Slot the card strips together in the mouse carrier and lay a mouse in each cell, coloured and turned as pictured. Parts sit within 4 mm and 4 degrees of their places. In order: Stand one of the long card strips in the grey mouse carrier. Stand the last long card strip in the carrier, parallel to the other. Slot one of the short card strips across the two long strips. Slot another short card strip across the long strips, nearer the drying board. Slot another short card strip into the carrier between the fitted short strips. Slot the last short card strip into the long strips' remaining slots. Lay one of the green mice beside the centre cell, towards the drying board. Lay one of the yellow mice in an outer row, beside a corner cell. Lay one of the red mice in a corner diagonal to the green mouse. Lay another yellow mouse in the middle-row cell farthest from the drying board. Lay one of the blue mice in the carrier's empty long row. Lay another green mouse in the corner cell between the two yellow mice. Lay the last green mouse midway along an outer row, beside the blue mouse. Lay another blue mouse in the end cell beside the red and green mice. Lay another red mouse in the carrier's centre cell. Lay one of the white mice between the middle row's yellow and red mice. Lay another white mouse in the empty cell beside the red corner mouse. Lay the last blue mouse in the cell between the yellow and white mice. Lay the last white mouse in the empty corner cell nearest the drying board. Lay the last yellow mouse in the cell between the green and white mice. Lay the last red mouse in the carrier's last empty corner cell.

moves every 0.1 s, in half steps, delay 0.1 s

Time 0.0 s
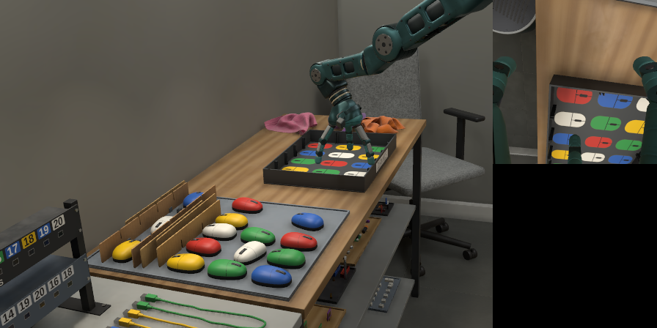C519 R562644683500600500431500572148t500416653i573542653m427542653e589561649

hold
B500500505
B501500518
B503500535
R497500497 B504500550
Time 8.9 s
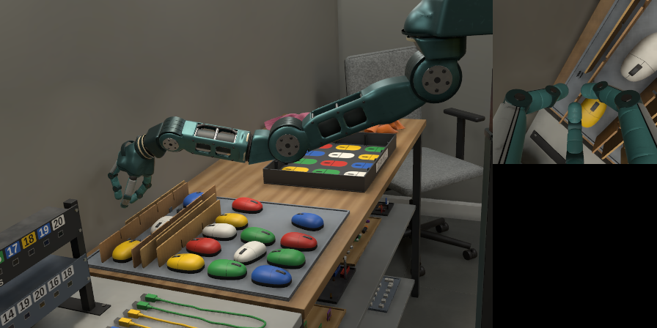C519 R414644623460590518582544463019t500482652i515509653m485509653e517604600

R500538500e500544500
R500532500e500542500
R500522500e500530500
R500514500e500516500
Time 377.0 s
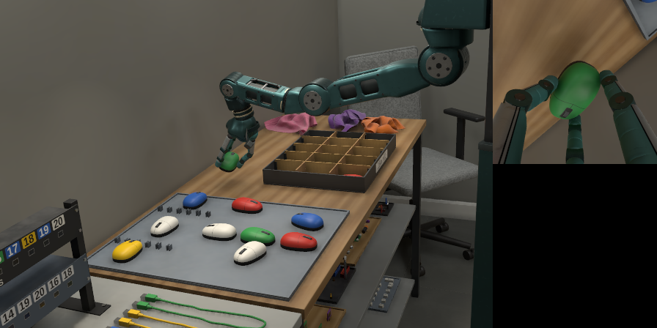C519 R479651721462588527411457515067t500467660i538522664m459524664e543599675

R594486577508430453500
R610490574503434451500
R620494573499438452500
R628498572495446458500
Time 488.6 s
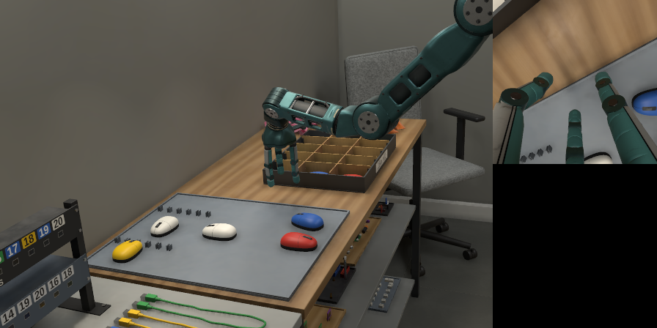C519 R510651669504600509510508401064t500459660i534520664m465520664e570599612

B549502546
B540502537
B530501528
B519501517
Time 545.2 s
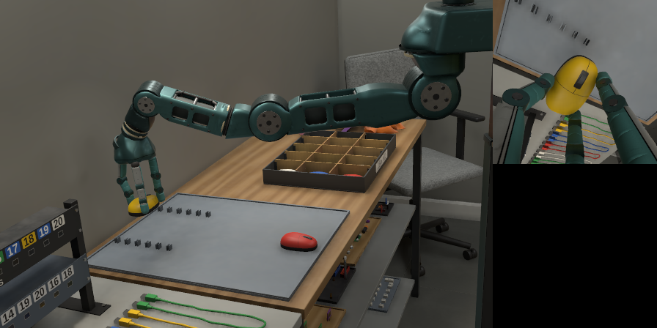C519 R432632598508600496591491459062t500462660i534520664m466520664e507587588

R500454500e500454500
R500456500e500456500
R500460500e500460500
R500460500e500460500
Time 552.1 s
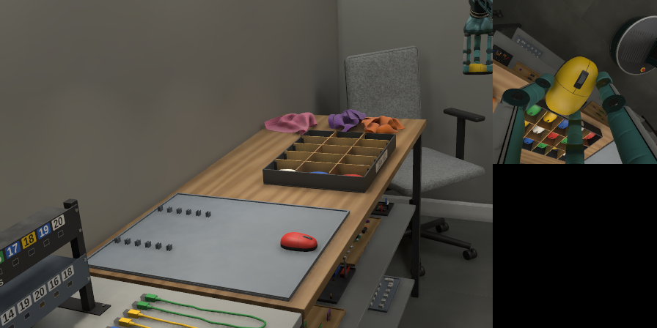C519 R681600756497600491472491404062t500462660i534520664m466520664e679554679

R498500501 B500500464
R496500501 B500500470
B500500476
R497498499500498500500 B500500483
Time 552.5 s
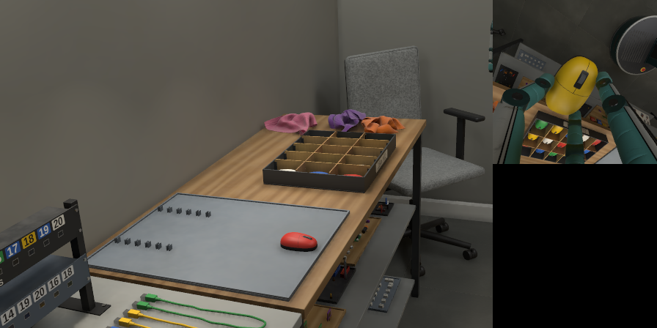C519 R700600756496600492462491408062t500462660i534520664m466520664e691554679

R497498499 B500500490
hold
B505500506
B513500517
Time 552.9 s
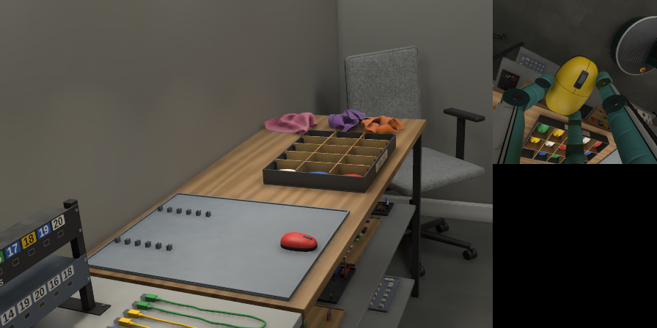C519 R704600755496600492460491409062t500462660i534520664m466520664e695554679

B523500528
R496506508 B531501538
B538502548
B545502555
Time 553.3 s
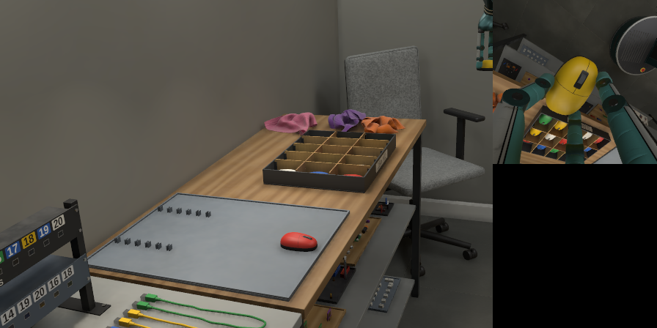C519 R687600767497600492469491405062t500462660i534520664m466520664e688554688

R496500501 B552503561
R496500499 B557503568
B560504573
R497502503 B563504576
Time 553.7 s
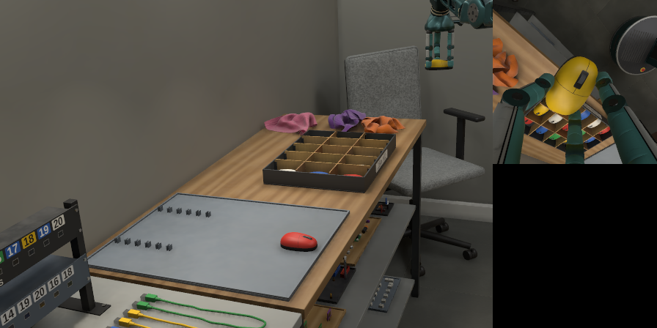C519 R649600786498600491488491401062t500462660i534520664m466520664e666554708

B565505578
B565505578
B564505577
B562505573
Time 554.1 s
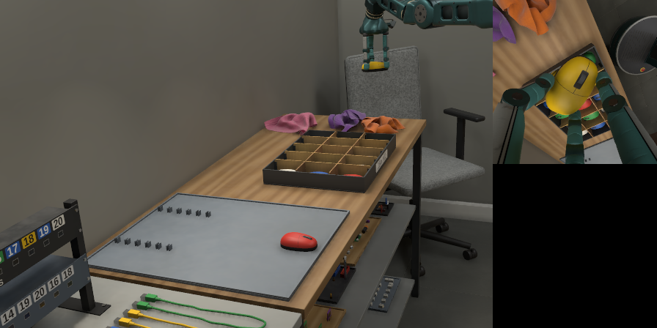C519 R598600799501600491512491401062t500462660i534520664m466520664e633554727

B559504570
B555504564
B549503559
B543503551
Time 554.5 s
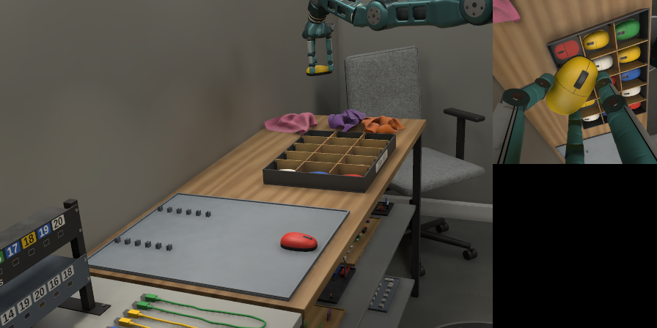C519 R551600801503600491533491406062t500462660i534520664m466520664e600554738

R503496497 B536502542
B528502532
R506496500 B519501522
B510501511
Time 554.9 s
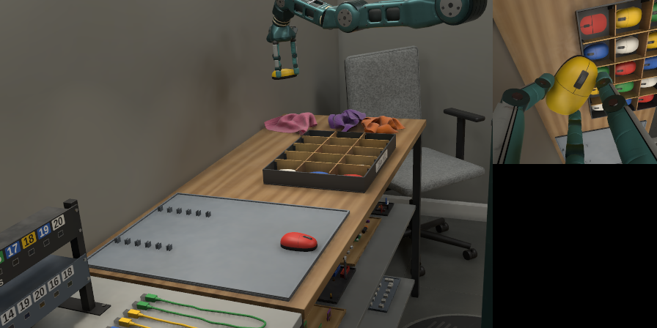C519 R524600797504600491544491411062t500462660i534520664m466520664e578554740

R508496499
hold
hold
hold
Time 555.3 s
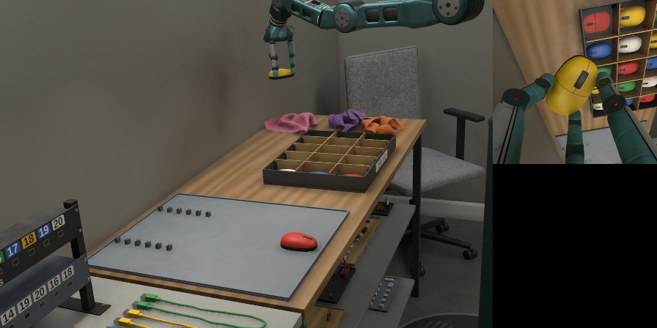C519 R524600797504600492544491411062t500462660i534520664m466520664e576554741

hold
hold
hold
hold
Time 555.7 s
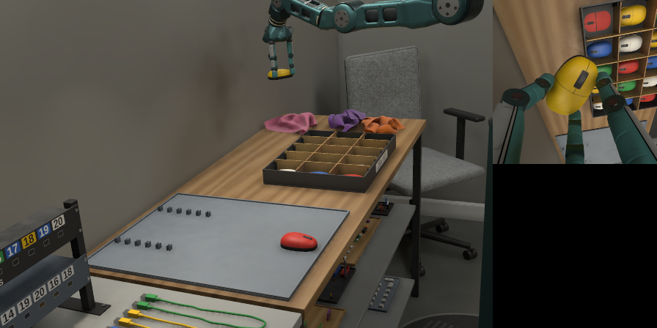C519 R523600796504600492545491411062t500462660i534520664m466520664e575554741

R502506493500512500500 B500500500
R502518487501524497500
R503532478500538494500
R505540471500552494500
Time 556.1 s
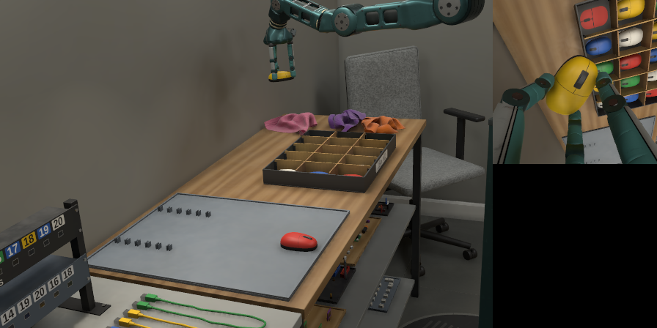C519 R523603794504600491533491406062t500462660i534520664m466520664e575557740

R509550461503566495500
R511560456504576494500
R510564453503582495500
R510564453503582497500
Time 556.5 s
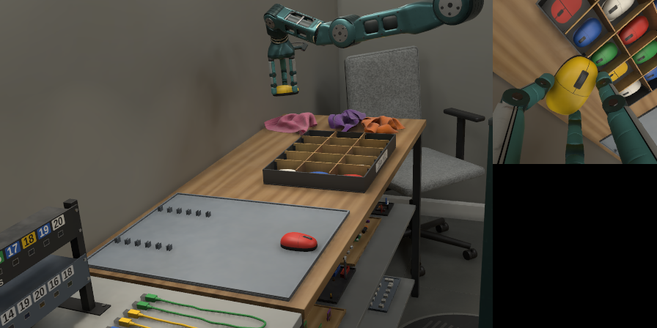C519 R525615786503600491482492402062t500462660i534520664m466520664e572564734

R508564453504582501500
R506564454504584505500
R502560455502582508500
R502560460502582508500
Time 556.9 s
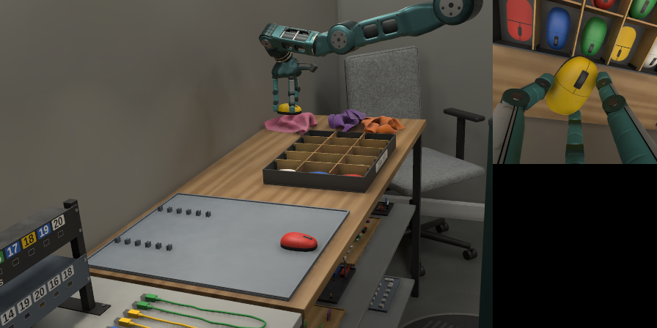C519 R526629776496600493428493431062t500462660i534520664m466520664e570568730

R497554463502582512500
R493550466500582515500
R491546471499582515500
R488540475496582514500
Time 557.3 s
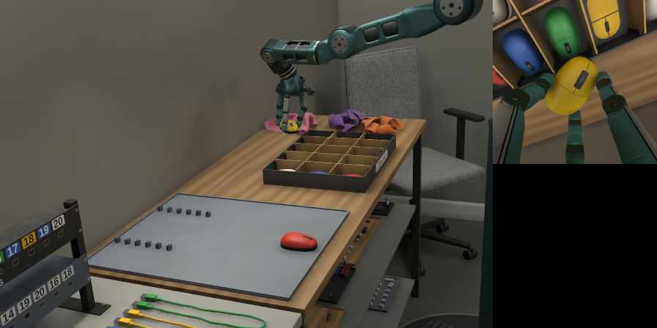C519 R525641768485599500402485485062t500462660i534520664m466520664e570571728

R488534476495582512500
R489528478495582510500
R490522476492582507500
R492516475489582504500
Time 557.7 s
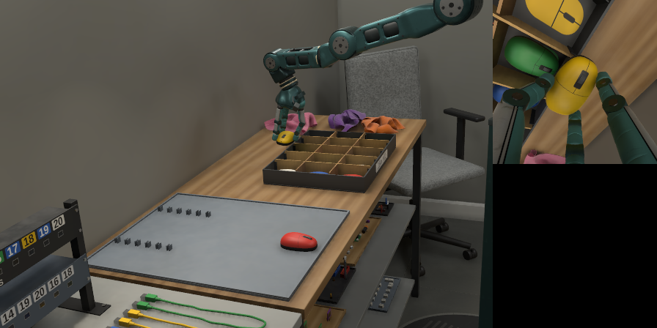C519 R522648763479597509413478545062t500462660i534520664m466520664e571572729

R498510473485580499500
R503506472482580495500
R505502471480580492500
R511502469477578488500
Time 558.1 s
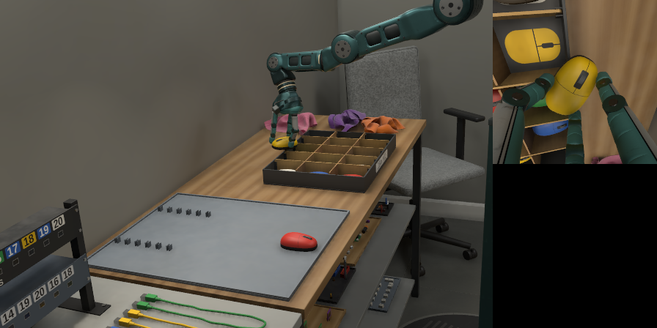C519 R522651756489599507462489592062t500462660i534520664m466520664e574577729

R512500467475578487500
R517504463477576487500
R520502464482568489500
R522500465487558494500
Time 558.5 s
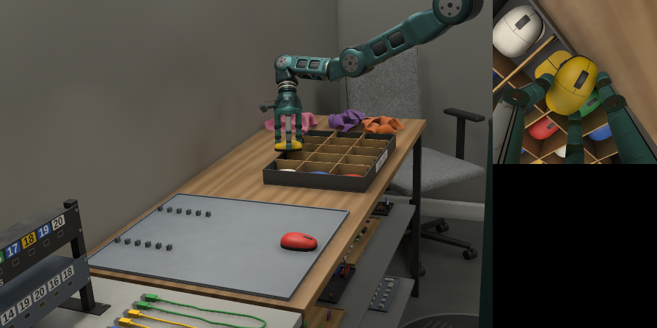C519 R525651749498600495511505599062t500462660i534520664m466520664e578586729

R524498469494544496500
R521498474499530498500
R512498484500516500500
R503500495500506500500
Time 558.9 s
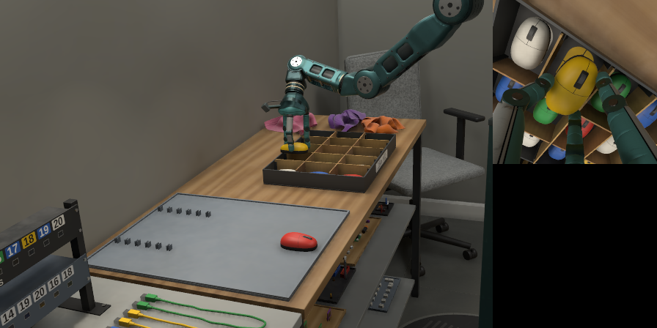C519 R530651742498600492539508592062t500462660i534520664m466520664e588601722

hold
hold
R499504503
R497514503t500506499
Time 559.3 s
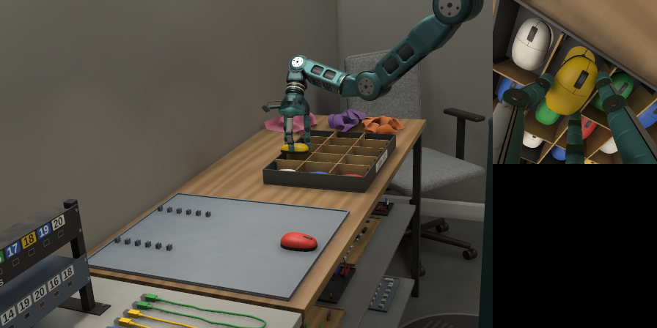C519 R529651742498600492540508591062t500462660i534520664m466520664e588602721

R497528503
R499538503
R501542502
R500540500
